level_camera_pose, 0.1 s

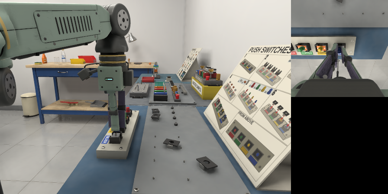R -77 184 450, 1 100 1, -7 1 -100, 9. Base. Camera 246, 0 25 97, 100 0 0
R481546363501600501493501400009 B500500500

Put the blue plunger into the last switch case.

R481546362500600500493500400007
